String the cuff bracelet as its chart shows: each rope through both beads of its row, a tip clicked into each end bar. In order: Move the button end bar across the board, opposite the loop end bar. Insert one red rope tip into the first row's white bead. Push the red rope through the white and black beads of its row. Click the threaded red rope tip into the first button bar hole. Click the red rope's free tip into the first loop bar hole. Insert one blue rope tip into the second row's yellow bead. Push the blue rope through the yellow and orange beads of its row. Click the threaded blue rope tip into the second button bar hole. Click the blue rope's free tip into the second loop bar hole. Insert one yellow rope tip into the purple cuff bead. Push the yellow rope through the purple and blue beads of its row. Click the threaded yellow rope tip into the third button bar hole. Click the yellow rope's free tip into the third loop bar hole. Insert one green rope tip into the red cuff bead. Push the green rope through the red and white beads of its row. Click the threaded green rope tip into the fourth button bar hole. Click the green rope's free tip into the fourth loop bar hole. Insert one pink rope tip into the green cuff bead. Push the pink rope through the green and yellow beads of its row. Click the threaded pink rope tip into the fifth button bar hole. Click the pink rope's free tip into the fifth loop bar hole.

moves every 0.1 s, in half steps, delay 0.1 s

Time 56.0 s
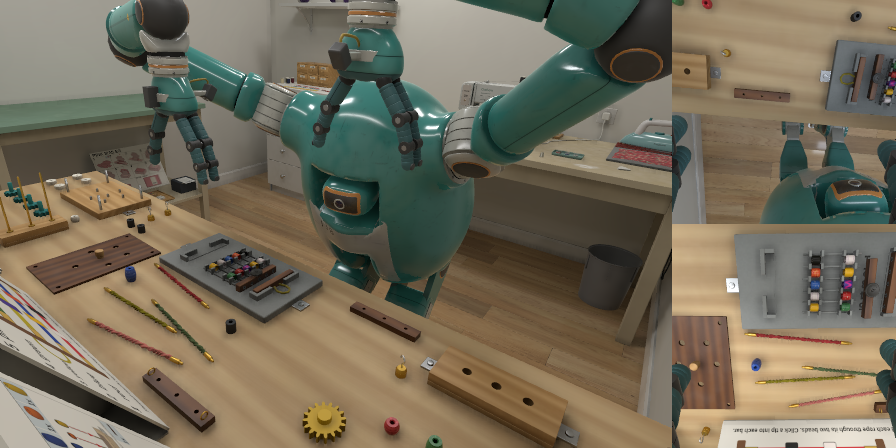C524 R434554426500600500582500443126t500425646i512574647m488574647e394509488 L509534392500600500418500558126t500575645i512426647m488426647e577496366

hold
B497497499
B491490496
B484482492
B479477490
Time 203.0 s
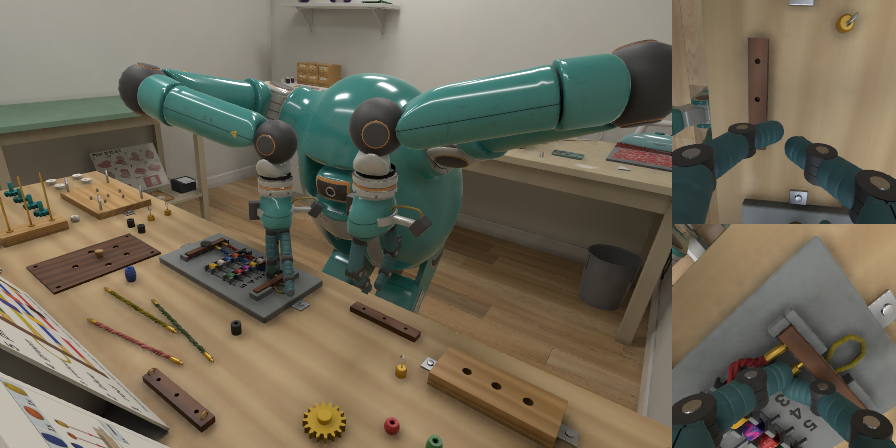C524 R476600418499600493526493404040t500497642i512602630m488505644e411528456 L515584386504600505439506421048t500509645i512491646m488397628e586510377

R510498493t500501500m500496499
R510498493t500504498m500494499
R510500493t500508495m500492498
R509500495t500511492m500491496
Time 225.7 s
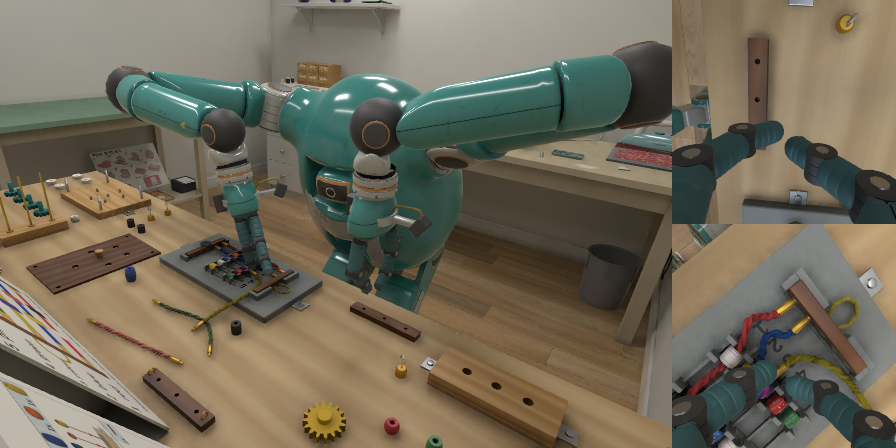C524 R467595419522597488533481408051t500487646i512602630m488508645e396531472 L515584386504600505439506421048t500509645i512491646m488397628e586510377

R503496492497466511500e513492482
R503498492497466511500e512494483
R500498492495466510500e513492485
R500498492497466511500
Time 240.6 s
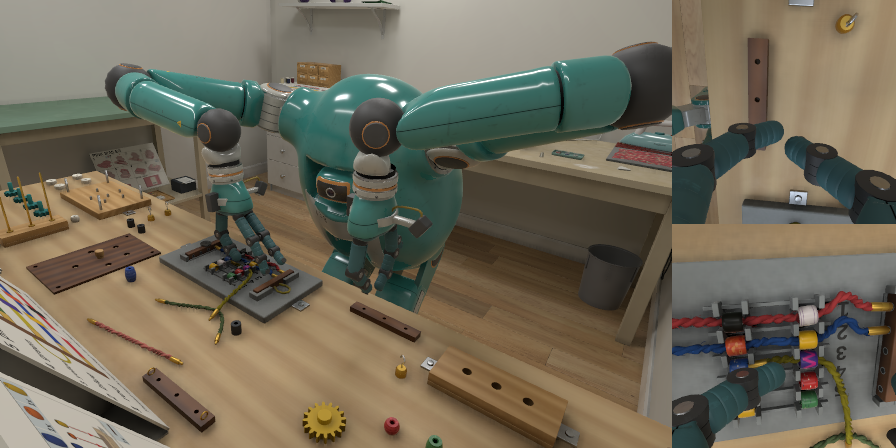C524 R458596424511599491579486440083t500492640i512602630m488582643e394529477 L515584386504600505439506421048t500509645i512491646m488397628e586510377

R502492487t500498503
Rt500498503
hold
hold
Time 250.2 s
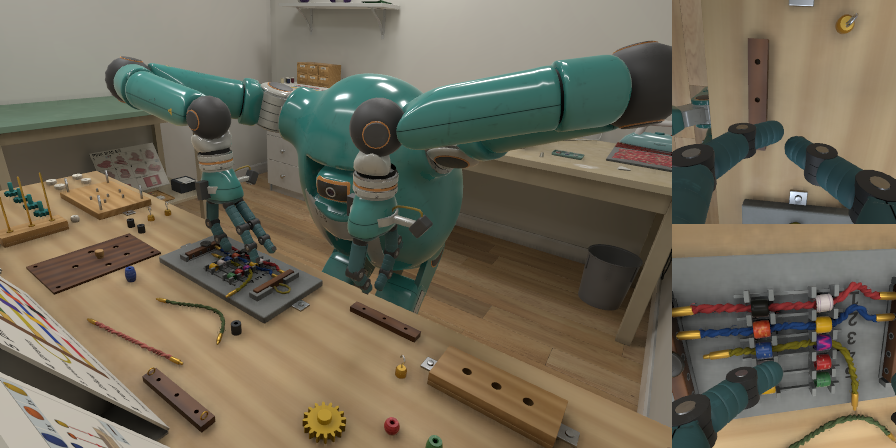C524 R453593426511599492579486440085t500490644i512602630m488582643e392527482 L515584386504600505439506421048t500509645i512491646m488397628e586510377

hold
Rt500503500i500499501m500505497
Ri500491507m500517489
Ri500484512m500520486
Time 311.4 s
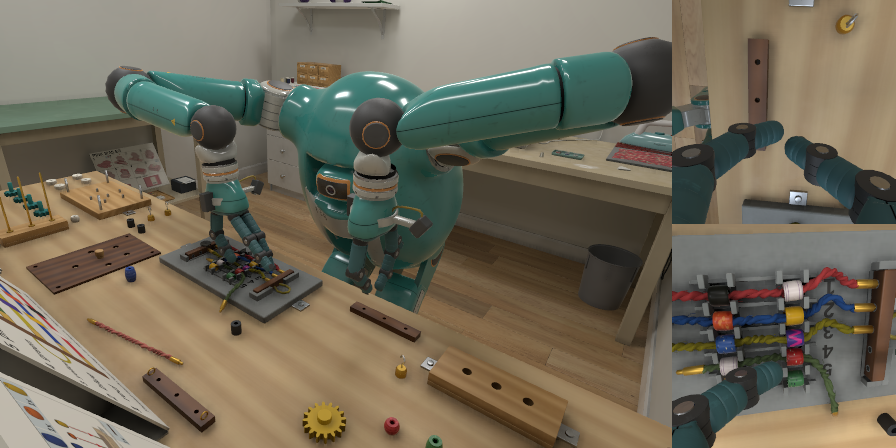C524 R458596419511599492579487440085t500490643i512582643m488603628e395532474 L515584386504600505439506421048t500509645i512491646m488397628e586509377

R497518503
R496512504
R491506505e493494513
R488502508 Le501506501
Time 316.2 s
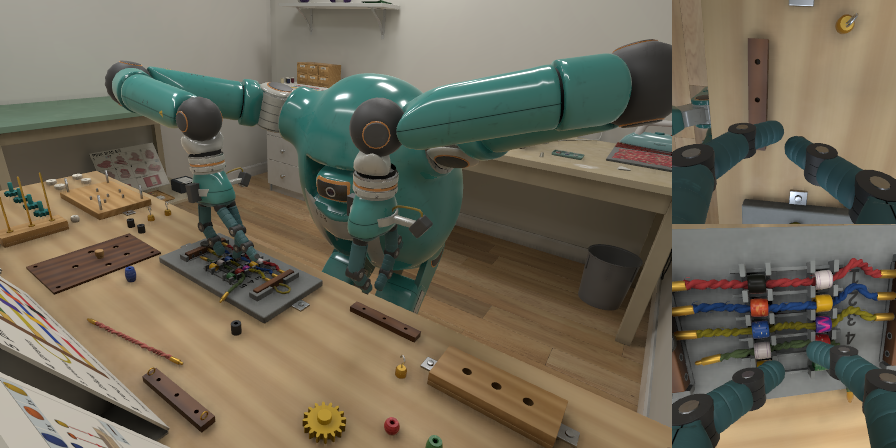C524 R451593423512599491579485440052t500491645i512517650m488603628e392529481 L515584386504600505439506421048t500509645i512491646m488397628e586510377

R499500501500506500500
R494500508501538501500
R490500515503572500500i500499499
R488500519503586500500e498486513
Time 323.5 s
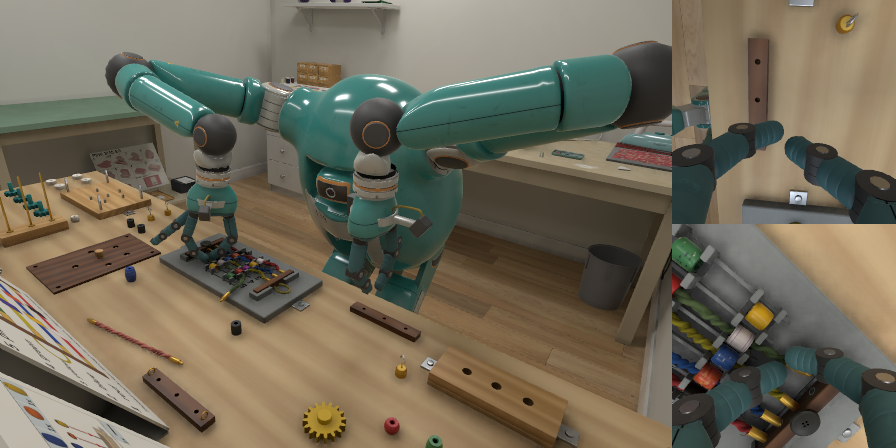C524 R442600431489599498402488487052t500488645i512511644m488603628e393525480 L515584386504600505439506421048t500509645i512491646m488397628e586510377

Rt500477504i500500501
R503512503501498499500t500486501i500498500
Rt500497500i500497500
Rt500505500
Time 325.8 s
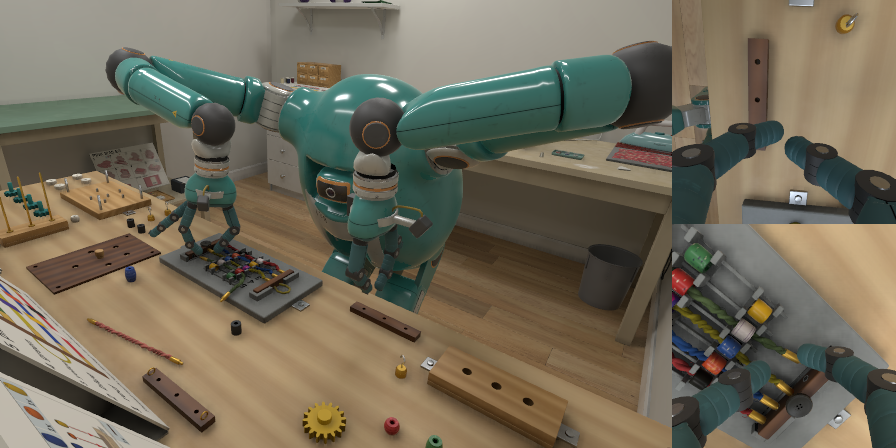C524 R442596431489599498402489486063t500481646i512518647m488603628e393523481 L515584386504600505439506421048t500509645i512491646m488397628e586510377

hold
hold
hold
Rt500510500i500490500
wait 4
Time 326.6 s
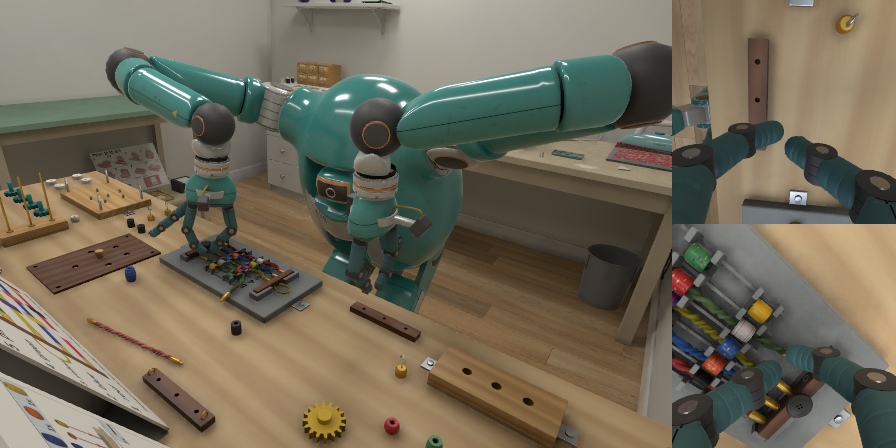C524 R442596431489599498402489486048t500491646i512508647m488603628e393523481 L515584386504600505439506421048t500509645i512491646m488397628e586510377

hold
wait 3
R495488521
R493478539
R495482530
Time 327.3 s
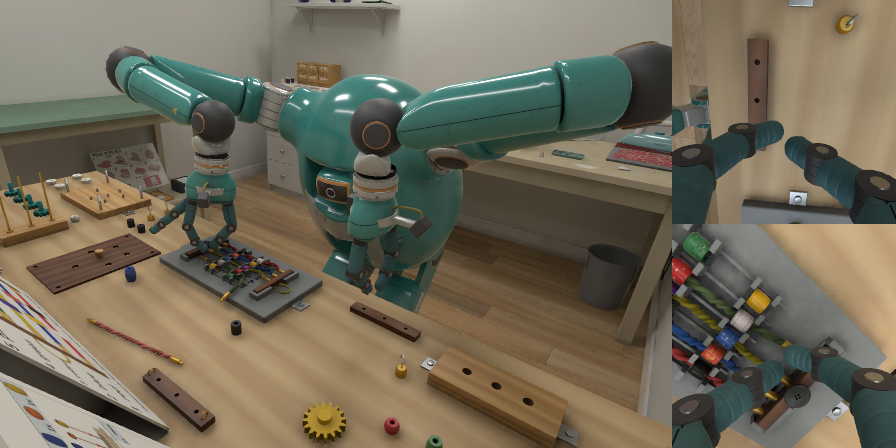C524 R441594435489599498402489486048t500491646i512508647m488603628e392522485 L515584386504600505439506421048t500509645i512491646m488397628e586510377

hold
R500500500
hold
R500504497500498500500
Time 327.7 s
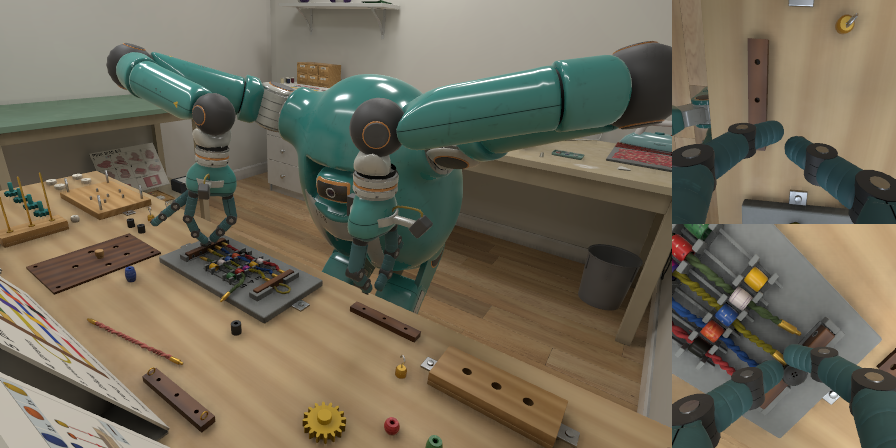C524 R441593437489599498402489486048t500491646i512508647m488603628e392521486 L515584386504600505439506421048t500509645i512491646m488397628e586510377

R499516487500486500500
R496530476501472499500
R496532476501474499500
R499526484500484500500
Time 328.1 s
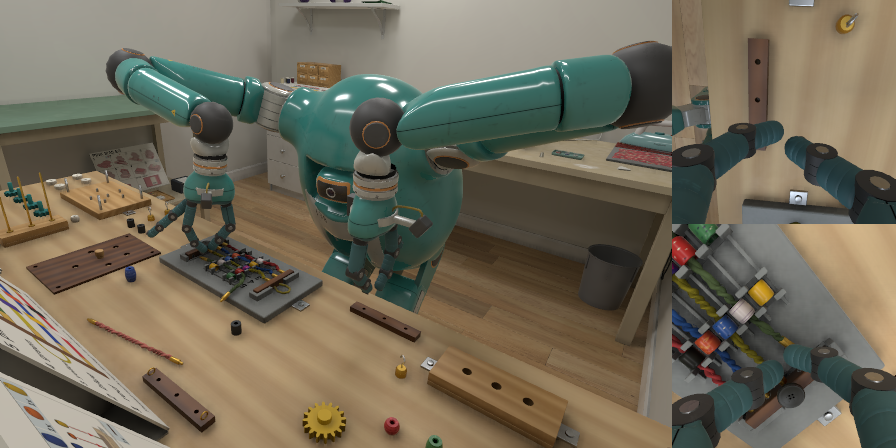C524 R440598433490599498405490471048t500491646i512508647m488603628e392525484 L515584386504600505439506421048t500509645i512491646m488397628e586510377

R500518494
R500514500
R500510500500498500500
Rt500501499
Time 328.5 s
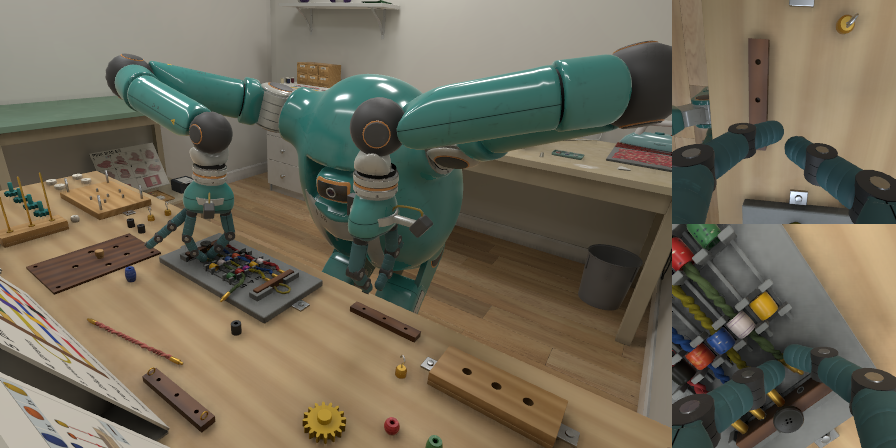C524 R441600432490599497406490468046t500493645i512508647m488603628e392526483 L515584386504600505439506421048t500509645i512491646m488397628e586510377

Rt500501499
Rt500501499
Rt500502498
Ri500501500
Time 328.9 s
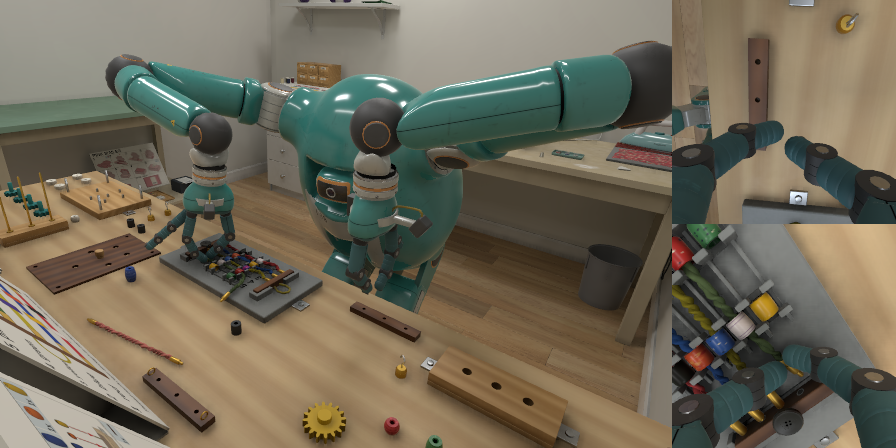C524 R441600432490599497406489468045t500494643i512507646m488603628e392527483 L515584386504600505439506421048t500509645i512491646m488397628e586510377

Ri500502501
Rt500502499i500503502
Rt500508496i500497498
Rt500512495i500493496
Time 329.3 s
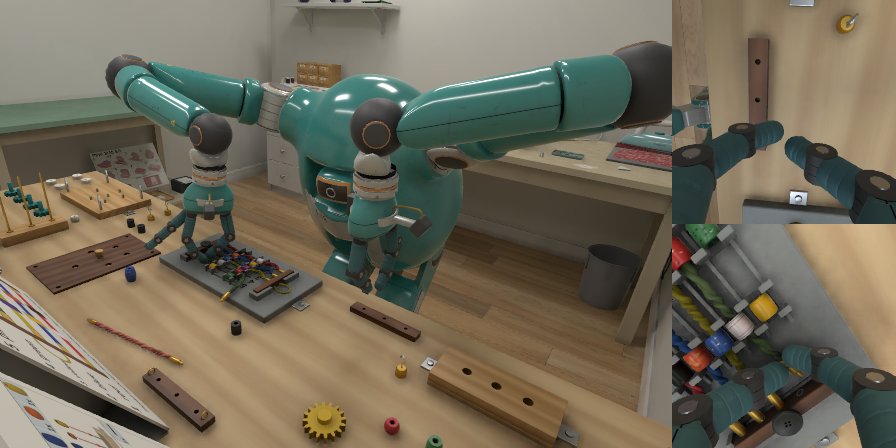C524 R441600432490599496406489468043t500495642i512507646m488603628e392527483 L515584386504600505439506421048t500509645i512491646m488397628e586510377

Rt500514492i500489493
Rt500516491i500486492
Rt500515490i500482490
Ri500481490
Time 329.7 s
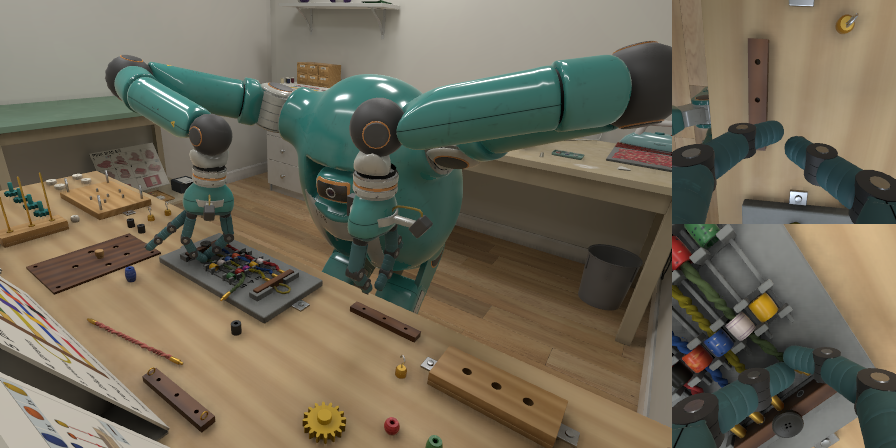C524 R441601432490599497406490468040t500499641i512508644m488603628e392527483 L515584386504600505439506421048t500509645i512491646m488397628e586510377

Rt500513491
hold
hold
hold
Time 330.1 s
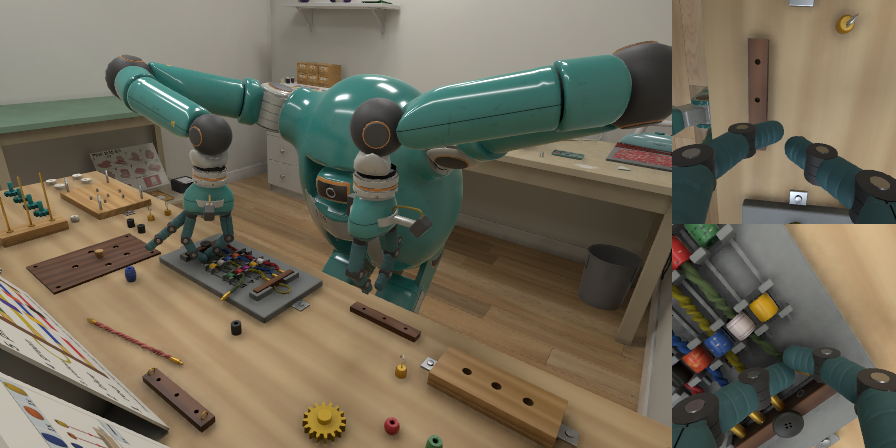C524 R441601432490599497406490468040t500498641i512508644m488603628e392527483 L515584386504600505439506421048t500509645i512491646m488397628e586510377

Rt500516487i500485491
Rt500518486i500483490
hold
Rt500517487i500482490
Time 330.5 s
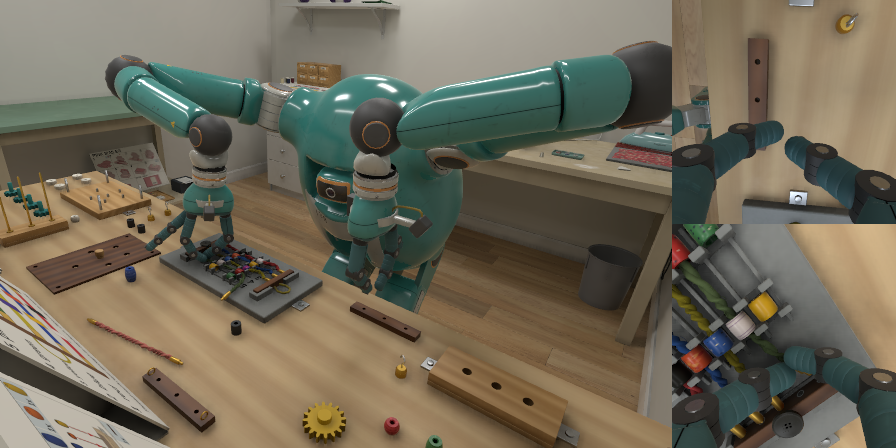C524 R440601432490599497406490468040t500499641i512508643m488603628e392527483 L515584386504600505439506421048t500509645i512491646m488397628e586510377

hold
hold
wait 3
R504498502500516500500
R507496504500530500500e506492492
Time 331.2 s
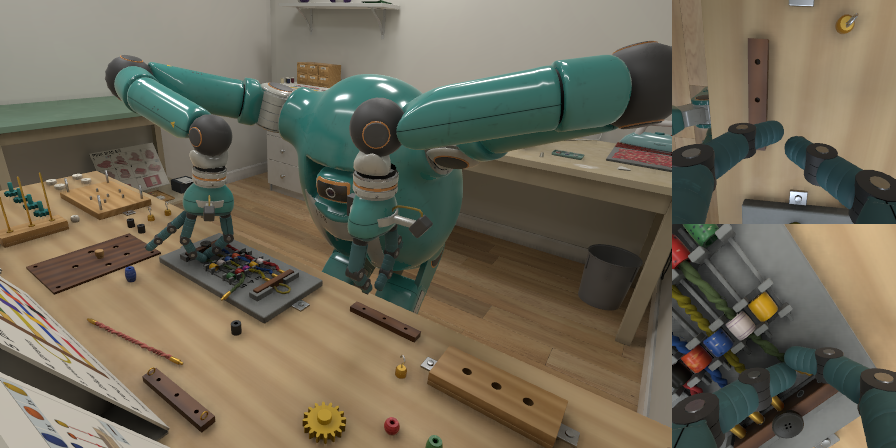C524 R441601432490599497405490469040t500499641i512509643m488603628e392527482 L515584386504600505439506421048t500509645i512491646m488397628e586510377

R508496503500536500500e507488490
R508498503500534500500
R506500503500520500500
hold
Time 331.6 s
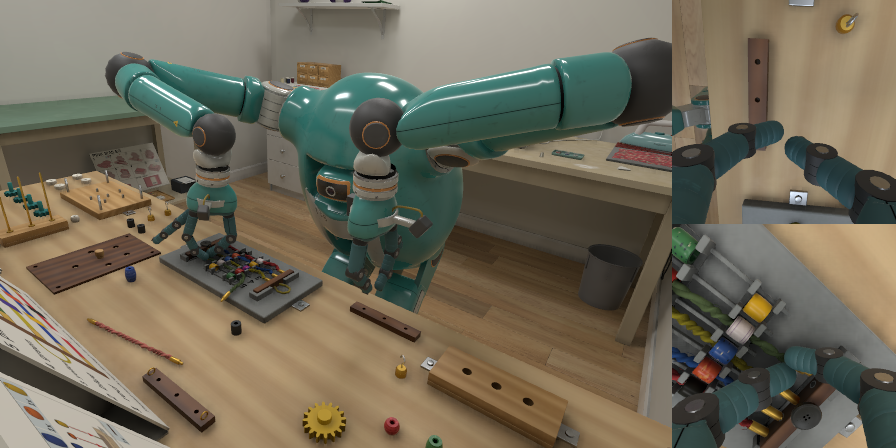C524 R442600433489599500401489493040t500499641i512509643m488603628e393525481 L515584386504600505439506421048t500509645i512491646m488397628e586509377

hold
R497498506497502497500
R494498508496504496500
R493500507497502497500
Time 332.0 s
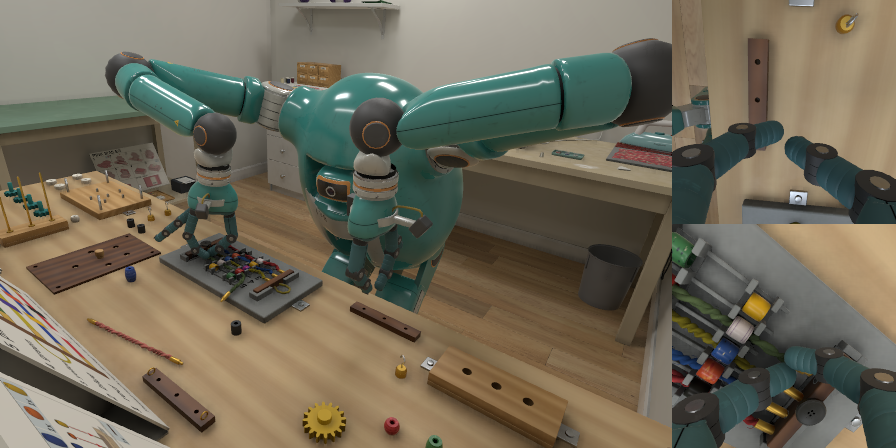C524 R442600433491600498401491495040t500499641i512509643m488603628e392525483 L515584386504600505439506421048t500509645i512491646m488397628e586509377

R494500505
R496500504
R494500503
R494500503
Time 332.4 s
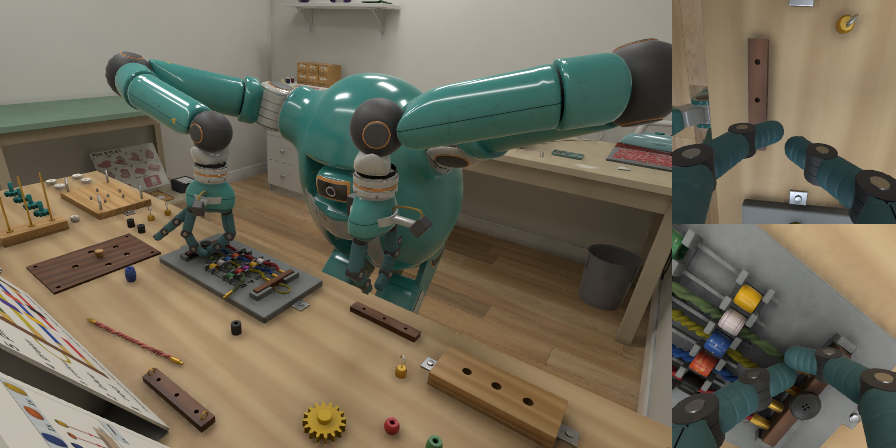C524 R441600434492600498400492496040t500499641i512509643m488603628e391525485 L515584386504600505439506421048t500509645i512491646m488397628e586509377

R491500503
R491500503
R490500504
R490500504
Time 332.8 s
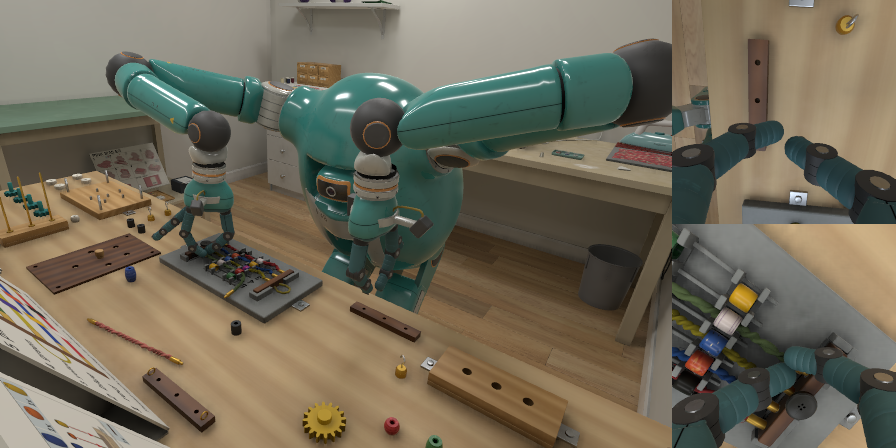C524 R440600434492600497400492496040t500499641i512508643m488603628e391526485 L515584386504600505439506421048t500509645i512491646m488397628e586509377

R491500505
R490502507
R490502507
R488502508
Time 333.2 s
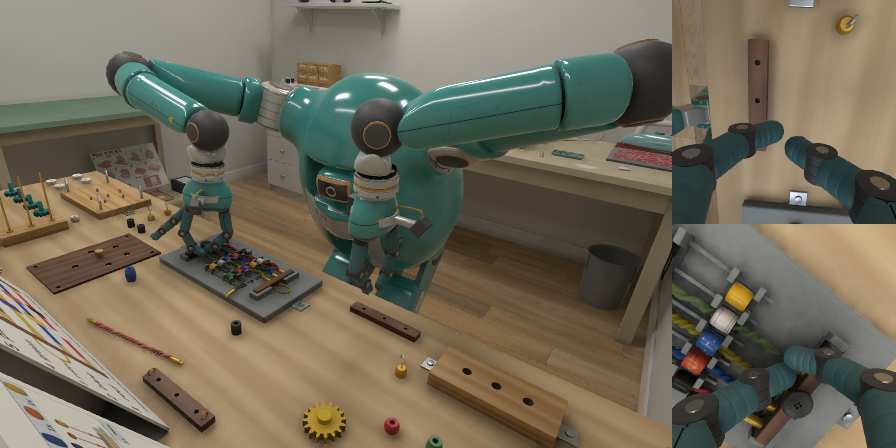C524 R440600435492600497400492496040t500499641i512508643m488603628e390526486 L515584386504600505439506421048t500509645i512491646m488397628e586509377

R490500507
R491500505
hold
hold
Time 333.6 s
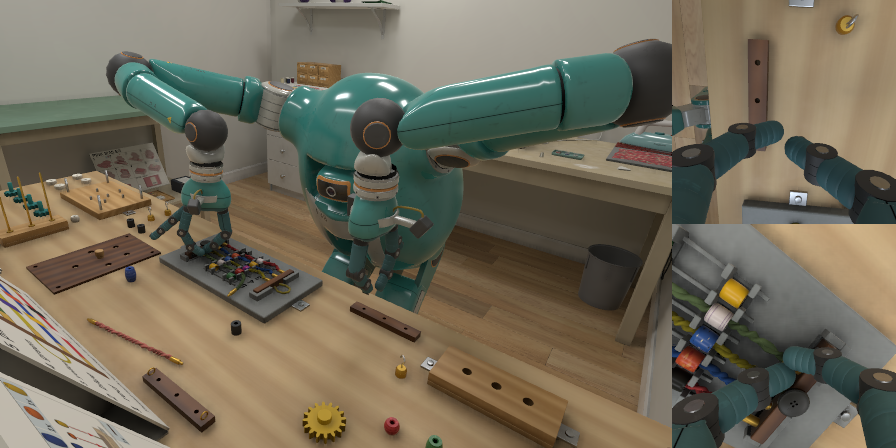C524 R439600435492600497400492496040t500499641i512508643m488603628e390526487 L515584386504600505439506421048t500509645i512491646m488397628e586509377

hold
hold
hold
hold
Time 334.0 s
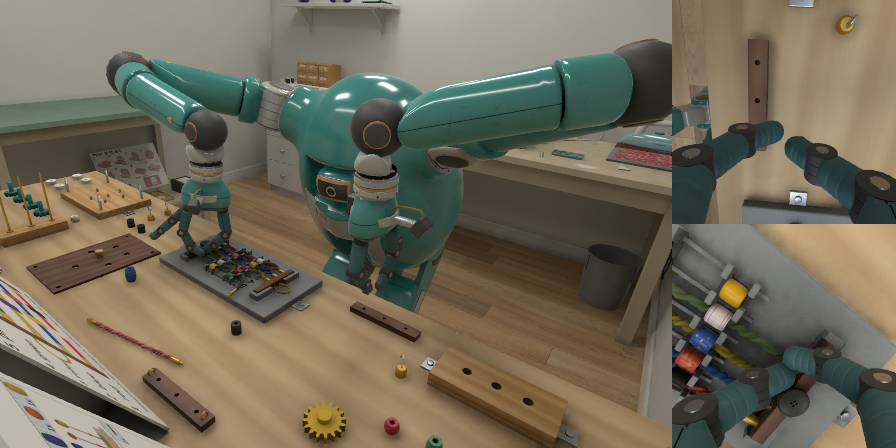C524 R439600435492600497400492495040t500499641i512508643m488603628e390526487 L515584386504600505439506421048t500509645i512491646m488397628e586509377

R497502506
R501502501
hold
hold
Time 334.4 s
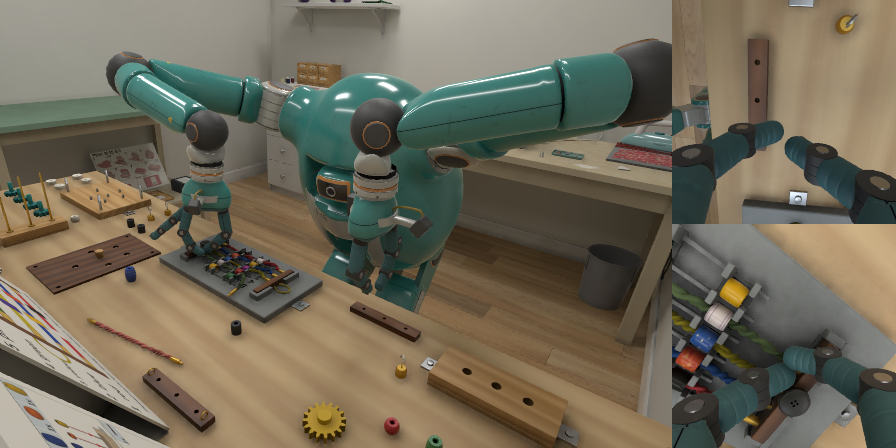C524 R439600435492600498400491496040t500499641i512508643m488603628e390526486 L515584386504600505439506421048t500509645i512491646m488397628e586509377

hold
Rt500488506i500506502
Rt500481509i500509503
Rt500476510i500512504
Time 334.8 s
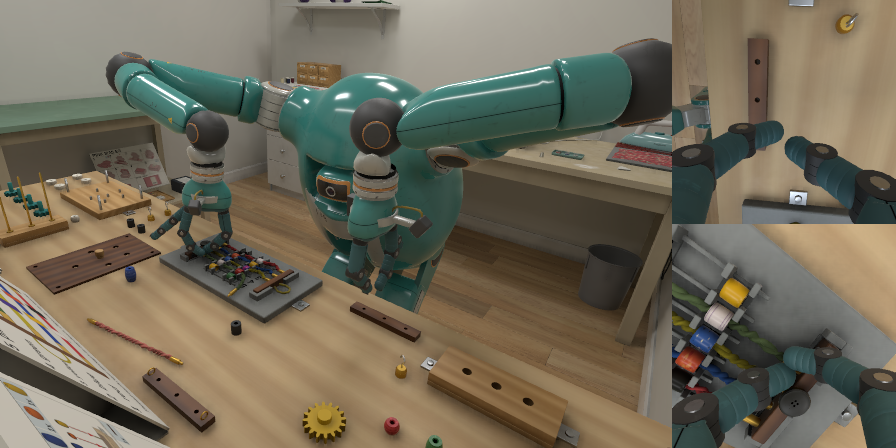C524 R439600435491600498400491496042t500497642i512509643m488603628e390526486 L515584386504600505439506421048t500509645i512491646m488397628e586509377

Rt500480506i500513504
Rt500488502i500511504
Rt500498498i500508503
Rt500504496i500506502
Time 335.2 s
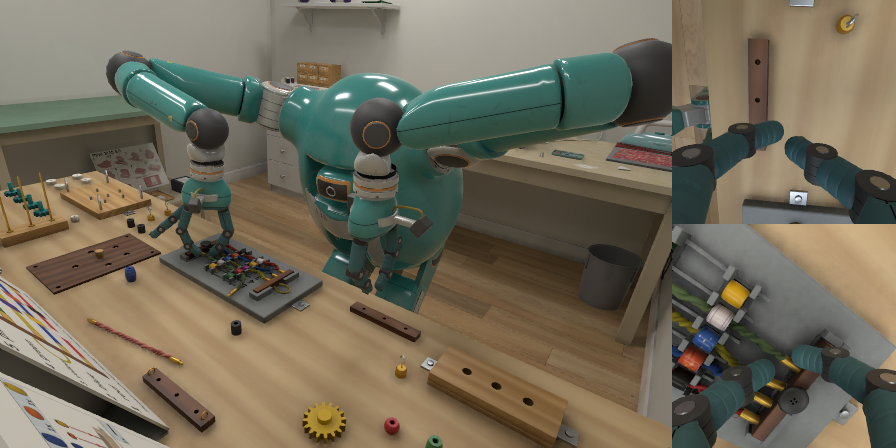C524 R439599435491600497400491496058t500484647i512514645m488603628e391525486 L515584386504600505439506421048t500509645i512491646m488397628e586509377

Rt500511494i500503501
Rt500508498i500500501
R498506504t500504500i500498500
Rt500501503i500496500
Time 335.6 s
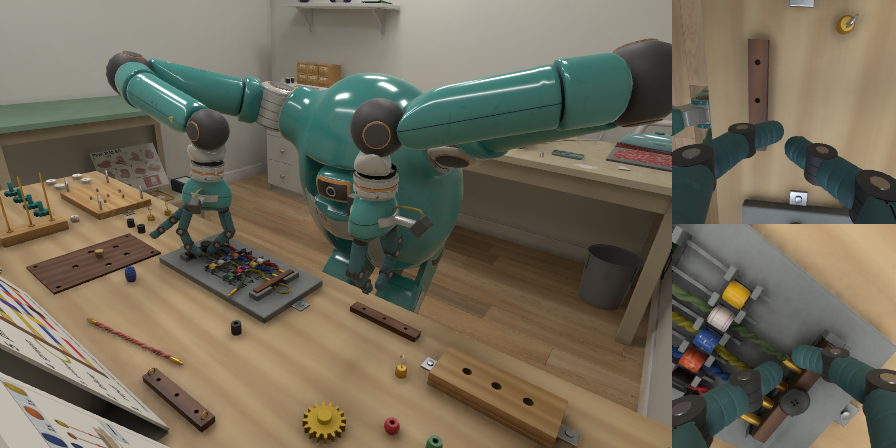C524 R439599435491600497400491496049t500492643i512512645m488603628e391525486 L515584386504600505439506421048t500509645i512491646m488397628e586509377

Rt500501503i500497499
Rt500501503i500498499
Rt500498503i500500499
Rt500496502i500502499
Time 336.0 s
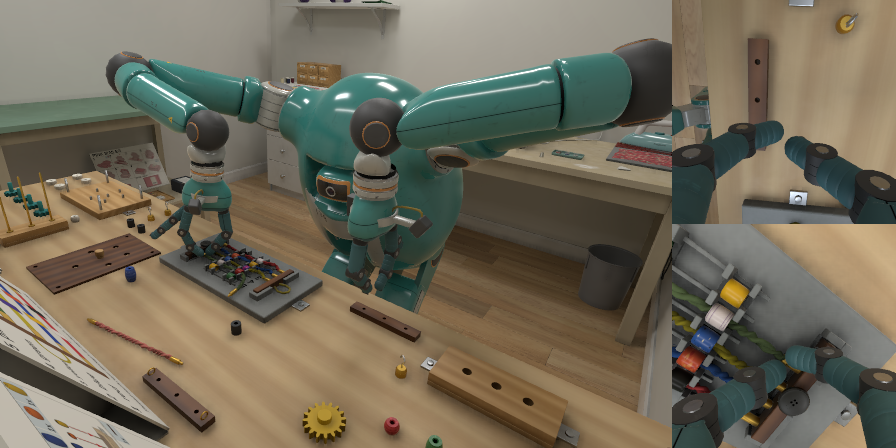C524 R439600435491600498400491496046t500493646i512509644m488603628e390525486 L515584386504600505439506421048t500509645i512491646m488397628e586509377

Rt500494501i500503500
Rt500493499i500502501
R501504501t500493498
R506502500t500494497
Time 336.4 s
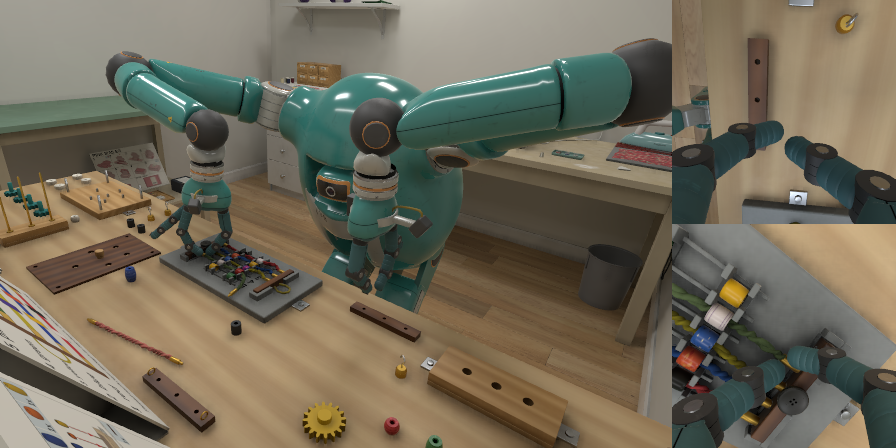C524 R439600435491600498400491496049t500490645i512510644m488603628e390525486 L515584386504600505439506421048t500509645i512491646m488397628e586509377

R507502499t500498497i500502502
R507496496t500502499i500503502
R506490495t500504502
R506484495i500499500
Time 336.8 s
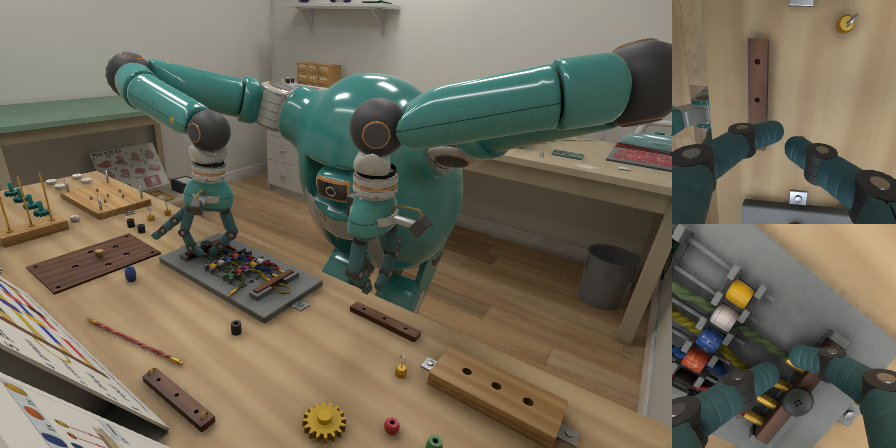C524 R440599435491600498400491496052t500489642i512513646m488603628e391525485 L515584386504600505439506421048t500509645i512491646m488397628e586509377

R504476496t500502502i500498500
R501464499i500497500
R499464499t500500501
R500480500
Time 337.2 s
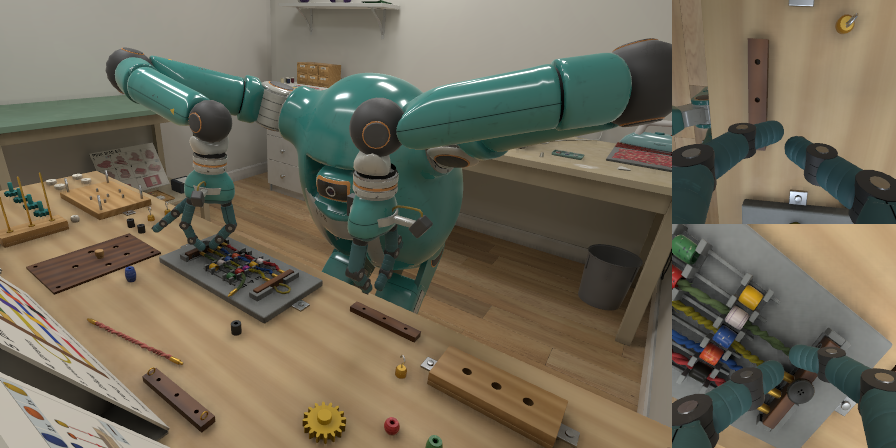C524 R441593434491600498400491496049t500491645i512511646m488603628e392522486 L515584386504600505439506421048t500509645i512491646m488397628e586509377

R500494500i500499501
hold
hold
Ri500512500m500494505
Ri500514501m500486511
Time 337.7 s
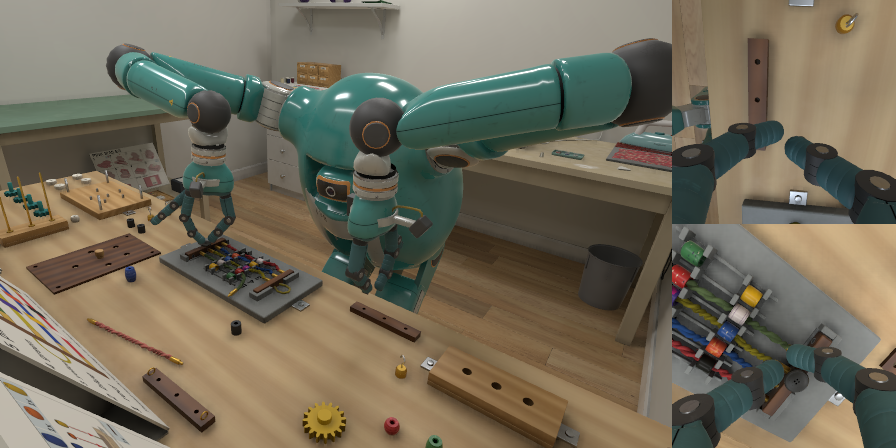C524 R441591434491600498400491496049t500491646i512510647m488603629e392522486 L515584386504600505439506421048t500509645i512491646m488397628e586509377

Ri500523505m500484512
Ri500523503m500482511
Ri500524502m500477512
Ri500524499m500477510
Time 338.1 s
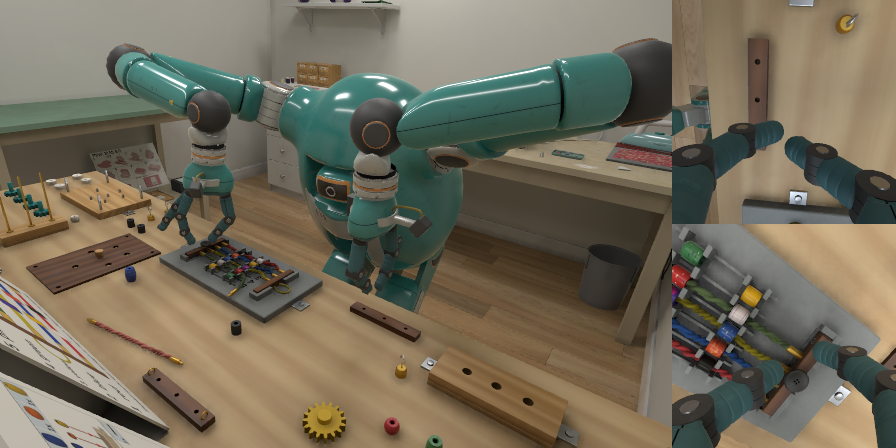C524 R441591434491600498400491496052t500491646i512535651m488584642e392522486 L515584386504600505439506421048t500509645i512491646m488397628e586509377

Ri500524497m500476508
Ri500524495m500476506
Ri500524493m500475504
Ri500523492m500475502
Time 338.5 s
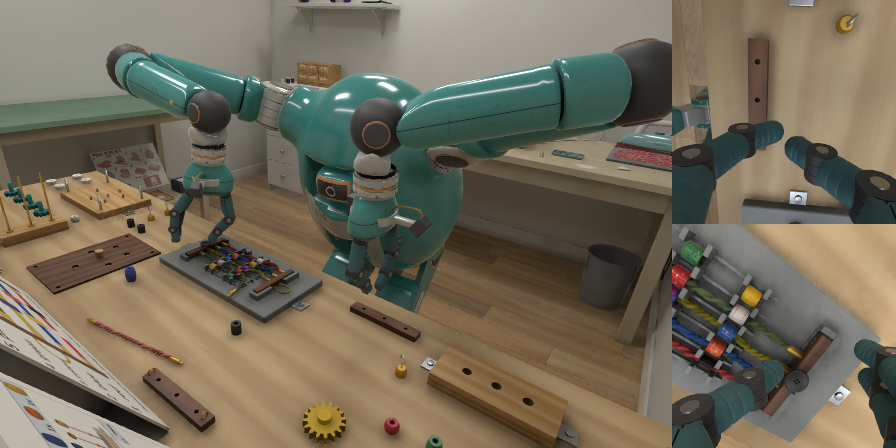C524 R441591434491600498400491496052t500491646i512564648m488555653e392522486 L515584386504600505439506421048t500509645i512491646m488397628e586509377

Ri500523490m500475500
Ri500518491m500476498
R504500496500498500500i500514492m500478497
R518502475500488500500i500511493m500484496
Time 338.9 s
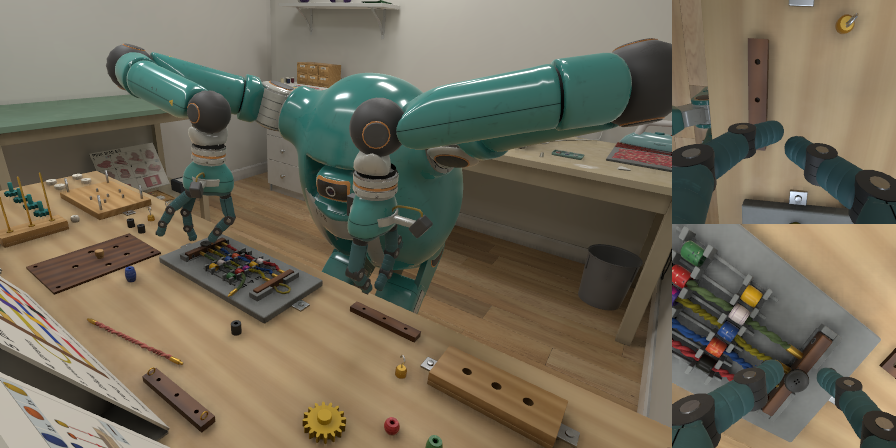C524 R441591434491600498400491496049t500491646i512590637m488525653e392522485 L515584386504600505439506421048t500509645i512491646m488397628e586509377

R534502452500476500500i500509494m500489496
R543502440501470501500i500507495m500492496e535500435
R543502440501470501500i500505496m500495497e539498436
R544502442500470503500
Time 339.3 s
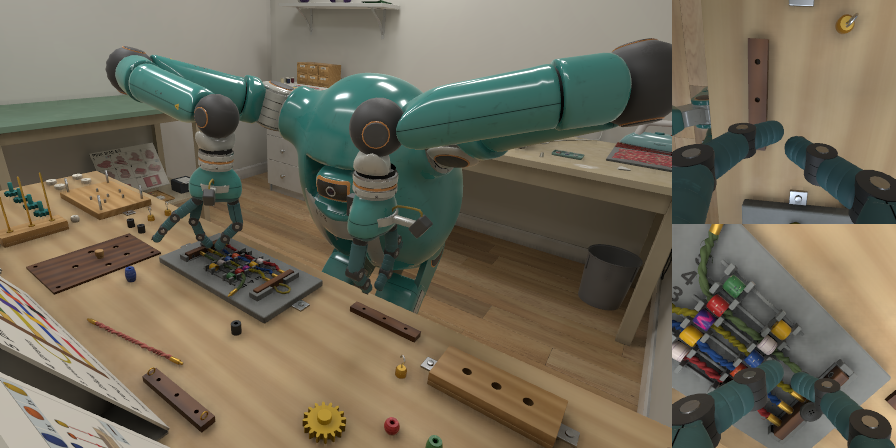C524 R449592424491600497403491478048t500491646i512601630m488510648e399522472 L515584386504600505439506421048t500509645i512491646m488397628e586510377

R544502442499470501500
R543504440499470501500
R538504445500472500500
R524502467500482500500
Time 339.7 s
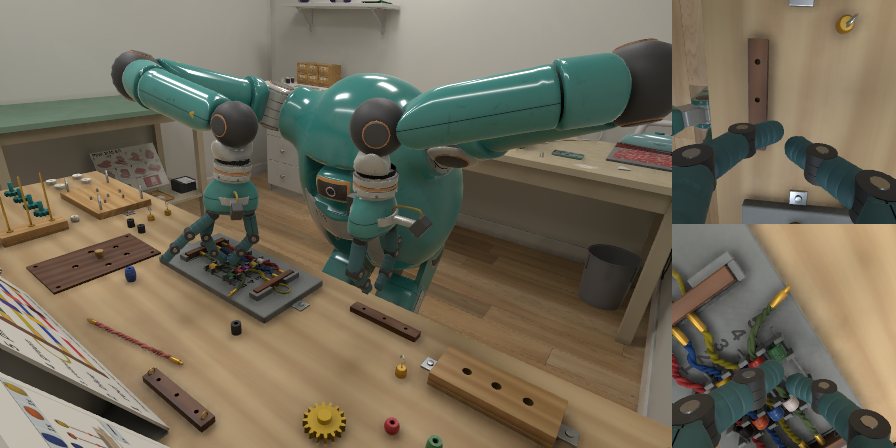C524 R458593411491599495410490457047t500491645i512603628m488508647e408524460 L515584386504600505439506421048t500509645i512491646m488397628e586509377

R507500490
hold
hold
R505518485499514501500
